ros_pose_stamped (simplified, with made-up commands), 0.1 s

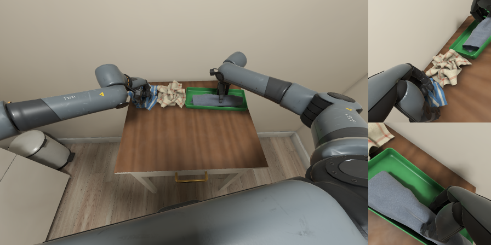R 606 -323 846, -43 14 -89, 85 -28 -45, 13, tips 17 30 124, 25 61 125, 6 58 125, -13 54 122. L 623 62 929, 1 0 -100, -86 51 -1, 36, tips 16 -21 124, 26 -73 124, 6 -73 125, -15 -73 121. Base. Head -13 56. Camera 119 -16 1438, 54 -12 -83, -22 -98 0
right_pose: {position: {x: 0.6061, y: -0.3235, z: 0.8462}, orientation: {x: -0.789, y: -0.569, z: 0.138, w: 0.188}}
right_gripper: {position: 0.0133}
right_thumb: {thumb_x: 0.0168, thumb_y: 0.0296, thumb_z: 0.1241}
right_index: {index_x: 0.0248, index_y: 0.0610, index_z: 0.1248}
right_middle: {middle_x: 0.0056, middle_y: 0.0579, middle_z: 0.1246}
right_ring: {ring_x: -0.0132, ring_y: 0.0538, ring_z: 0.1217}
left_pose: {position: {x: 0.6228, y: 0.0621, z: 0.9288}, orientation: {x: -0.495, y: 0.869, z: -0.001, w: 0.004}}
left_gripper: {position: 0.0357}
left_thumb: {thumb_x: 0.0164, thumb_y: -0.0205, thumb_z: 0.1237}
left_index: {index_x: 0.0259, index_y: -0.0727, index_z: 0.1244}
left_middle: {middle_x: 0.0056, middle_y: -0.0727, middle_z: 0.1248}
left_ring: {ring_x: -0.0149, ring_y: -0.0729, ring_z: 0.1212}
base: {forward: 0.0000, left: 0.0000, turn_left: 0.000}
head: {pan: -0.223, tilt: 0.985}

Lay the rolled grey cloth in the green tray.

right_pose: {position: {x: 0.6088, y: -0.3241, z: 0.8434}, orientation: {x: -0.789, y: -0.569, z: 0.138, w: 0.188}}
right_gripper: {position: 0.0000}
right_thumb: {thumb_x: 0.0170, thumb_y: 0.0332, thumb_z: 0.1231}
right_index: {index_x: 0.0248, index_y: 0.0596, index_z: 0.1245}
right_middle: {middle_x: 0.0056, middle_y: 0.0573, middle_z: 0.1244}
right_ring: {ring_x: -0.0133, ring_y: 0.0532, ring_z: 0.1208}
left_pose: {position: {x: 0.6227, y: 0.0623, z: 0.9289}, orientation: {x: -0.495, y: 0.869, z: -0.001, w: 0.004}}
left_gripper: {position: 0.0360}
left_thumb: {thumb_x: 0.0165, thumb_y: -0.0210, thumb_z: 0.1237}
left_index: {index_x: 0.0256, index_y: -0.0728, index_z: 0.1243}
left_middle: {middle_x: 0.0056, middle_y: -0.0728, middle_z: 0.1248}
left_ring: {ring_x: -0.0146, ring_y: -0.0730, ring_z: 0.1212}
base: {forward: 0.0001, left: 0.0000, turn_left: 0.000}
